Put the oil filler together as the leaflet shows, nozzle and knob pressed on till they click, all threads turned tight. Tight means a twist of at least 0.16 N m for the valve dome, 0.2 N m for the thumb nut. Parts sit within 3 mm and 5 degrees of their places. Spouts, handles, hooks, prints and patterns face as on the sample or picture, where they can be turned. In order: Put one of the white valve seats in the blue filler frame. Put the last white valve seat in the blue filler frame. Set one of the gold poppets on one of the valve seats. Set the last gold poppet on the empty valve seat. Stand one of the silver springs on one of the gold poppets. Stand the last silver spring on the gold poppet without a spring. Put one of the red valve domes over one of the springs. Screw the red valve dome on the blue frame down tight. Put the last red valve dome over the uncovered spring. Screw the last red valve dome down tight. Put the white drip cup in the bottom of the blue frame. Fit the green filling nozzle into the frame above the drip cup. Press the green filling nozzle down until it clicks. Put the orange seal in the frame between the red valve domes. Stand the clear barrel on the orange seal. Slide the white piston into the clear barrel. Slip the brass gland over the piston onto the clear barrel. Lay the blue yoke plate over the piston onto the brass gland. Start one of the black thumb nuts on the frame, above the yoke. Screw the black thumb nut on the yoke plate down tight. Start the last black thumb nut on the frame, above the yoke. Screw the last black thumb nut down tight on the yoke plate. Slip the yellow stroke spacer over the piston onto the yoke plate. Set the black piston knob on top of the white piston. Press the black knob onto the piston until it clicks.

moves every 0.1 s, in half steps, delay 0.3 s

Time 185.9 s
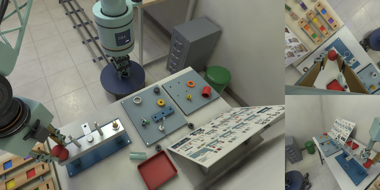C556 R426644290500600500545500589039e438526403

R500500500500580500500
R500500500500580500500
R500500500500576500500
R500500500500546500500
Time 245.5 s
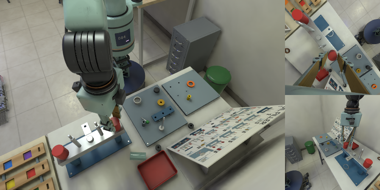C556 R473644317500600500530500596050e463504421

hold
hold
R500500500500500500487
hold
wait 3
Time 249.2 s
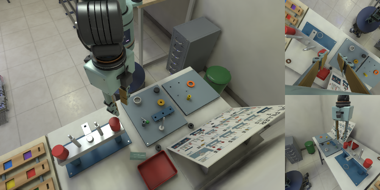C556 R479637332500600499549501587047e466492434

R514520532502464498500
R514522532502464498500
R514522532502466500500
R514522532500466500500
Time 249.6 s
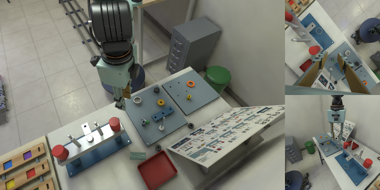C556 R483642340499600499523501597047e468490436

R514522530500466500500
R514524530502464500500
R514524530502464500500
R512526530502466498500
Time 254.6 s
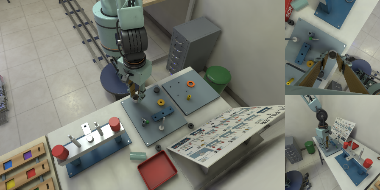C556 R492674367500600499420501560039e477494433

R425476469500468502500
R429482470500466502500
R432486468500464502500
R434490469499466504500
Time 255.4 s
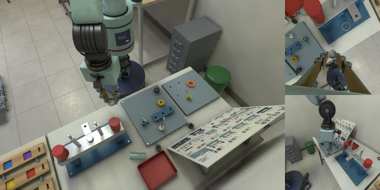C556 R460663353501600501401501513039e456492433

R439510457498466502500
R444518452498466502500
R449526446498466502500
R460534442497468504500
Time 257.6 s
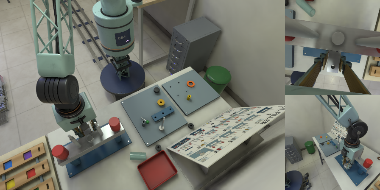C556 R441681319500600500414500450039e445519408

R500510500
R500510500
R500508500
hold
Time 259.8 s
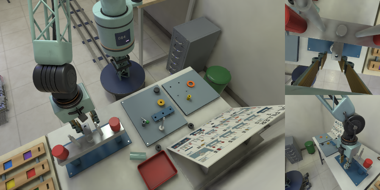C556 R440673329500600499415499447050e445506418

R574480561504484499500
R586488550504484499500
R592494537504484499500
R598500524504484499500
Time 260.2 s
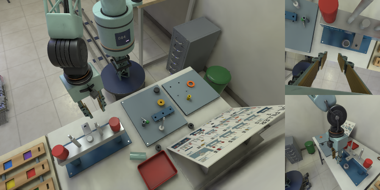C556 R451666345499600498421499439050e453495429

R600504510502484498500
R602512496502486498500
R597518485502488498500
R584524475502488498500
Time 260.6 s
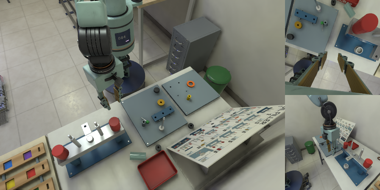C556 R468665352499600499428499431050e461493432

R571526469501490496500
R555528467499494496500
R543530470499496496500
R526530475
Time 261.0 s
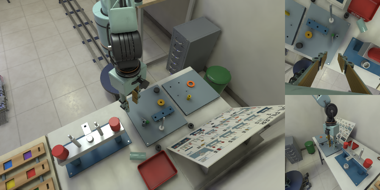C556 R491669349498600501436499423050e476500427

R512530484498498498500
R505522493
R502516498
hold
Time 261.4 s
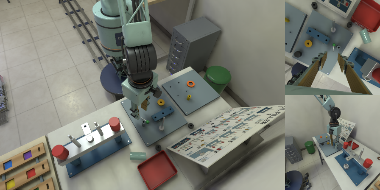C556 R499675343499600501438500422050e480506421

hold
hold
hold
hold
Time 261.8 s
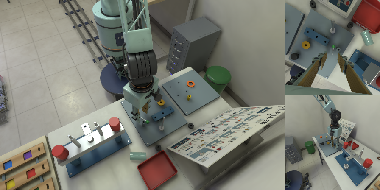C556 R499678342500600500438500421050e480507420

R500508500500500500468
R500516498
R500526498
R500530500
R500526500
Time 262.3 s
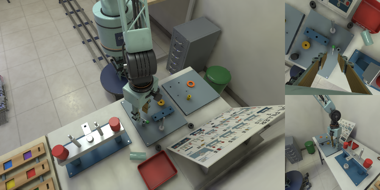C556 R499679342500600500438500421046e480508420

R500516500
R500506500
hold
hold
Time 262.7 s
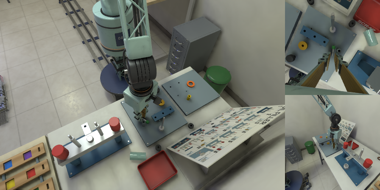C556 R499685342500600500438500421018e481511417

hold
R500500500500498500482
hold
R500500500500500500500
hold
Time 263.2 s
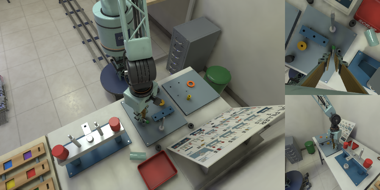C556 R499685342500600500438500421018e481511417

hold
hold
R498496502
R495492505
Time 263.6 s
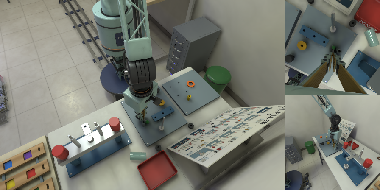C556 R499685342500600500439500421003e481511417

R484488512
R471490522
R464496527
R466504526
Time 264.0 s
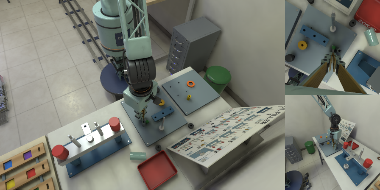C556 R498684343500600500439500421003e480509418

R475508519
R486510510
R495508505
R498504502
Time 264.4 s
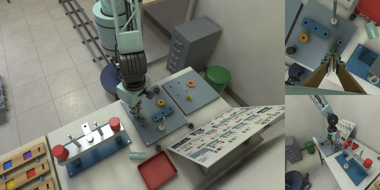C556 R491684348501600499438500421003e476506420

hold
R500500500
hold
R500500500500500500516
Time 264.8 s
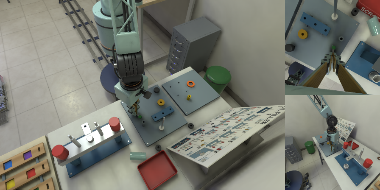C556 R490685349500600500439500421003e476507420

hold
hold
hold
hold
hold
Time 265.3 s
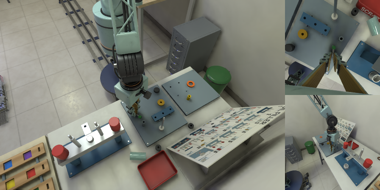C556 R490685349500600500439500421017e476507420

hold
hold
R500496498500500500512
R503490496
R507486491
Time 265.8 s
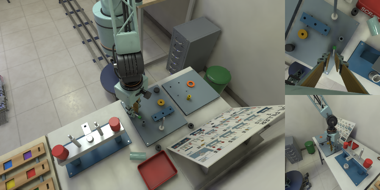C556 R490685349500600500439500421022e476507420

R514488486
R523494479
R530500476
R527506480500498500500
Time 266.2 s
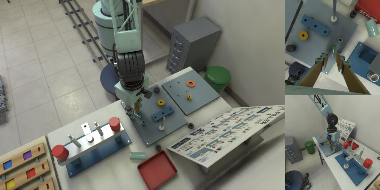C556 R491683348500600500439500421034e476506420

R518512484
R509512493
R505510497
hold
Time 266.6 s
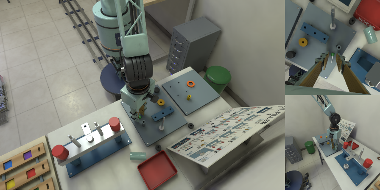C556 R497684343500600501439500421034e480510418

hold
hold
R500500500500500500476
hold
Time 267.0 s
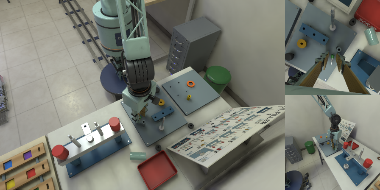C556 R498685343500600500439500421034e480511417

hold
hold
hold
hold
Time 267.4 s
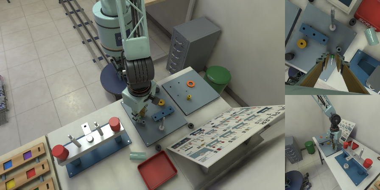C556 R498685343500600500439500421016e480511417

R500498500500500500494
R500494500500500500504
R498486500
R495474503499500496500
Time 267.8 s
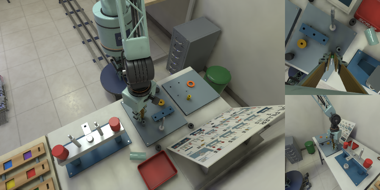C556 R498685343500600500439500421014e480511417

R489464509495498491500
R474456513492498487500
R464452513491498481500
R456452510489496476500
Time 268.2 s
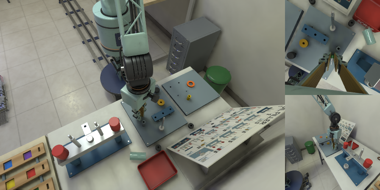C556 R496680343503600498440500420015e478506421

R455456506489494474500
R458462500489496474500
R460466498489496474500
R460470496487496474500
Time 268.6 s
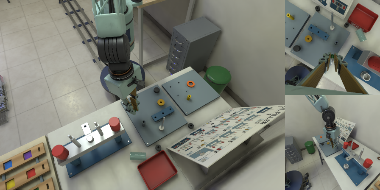C556 R489670346516598490442501419015e468497427

R460470494486494472500
R460470494486494470500
R459470490484494468500
R457470490482494467500
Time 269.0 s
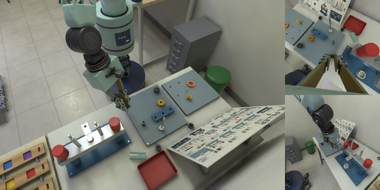C556 R479662345537591481446505416015e449492433

R457472488482494467500
R458472486483494465500
R458472484483494465500
R458472484483494465500
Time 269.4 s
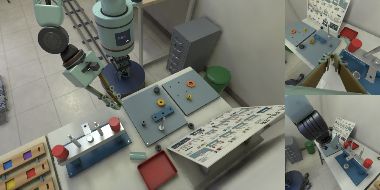C556 R471656343555579473450506414015e437492433

R458474484483494465500
R456474482483494465500
R456474480481494465500
R454476480483494465500
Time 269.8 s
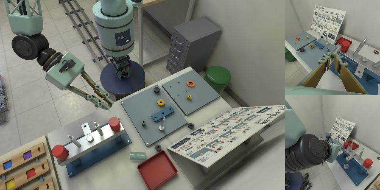C556 R460649339574558467455506411015e416501428

R453478475483494463500
R454478471483494465500
R452480467483494465500
R457486464484496470500
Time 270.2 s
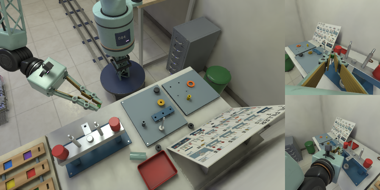C556 R450643334587534464460504408015e401514422

R461496460486498472500
R473506462489498476500
R483518463491498481500
R496528473494500487500
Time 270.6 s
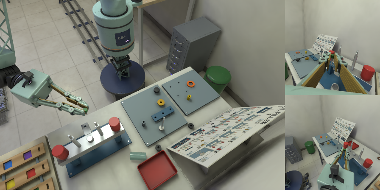C556 R440639327593514465465501406015e392527416

R502534484497502492500
R505528495
R504520501500502498500
hold
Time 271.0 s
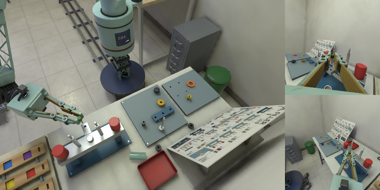C556 R437643320594501467467500406015e387543408

hold
hold
hold
hold
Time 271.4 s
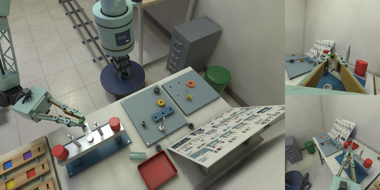C556 R437646320594499465465500406015e386548406

R500504500
R498508500
R498510500
R500510502
R502512502
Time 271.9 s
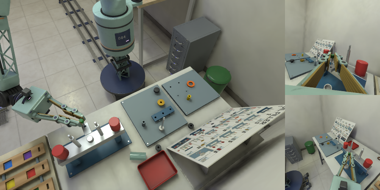C556 R437647320594500466466500406015e386548406

R500512500
R500512498
R500510500
R500510500
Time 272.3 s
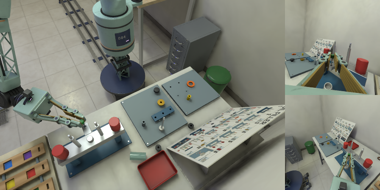C556 R437649320594500466466500406015e386549405

R500510500
R500512500
R500512500
R500512500
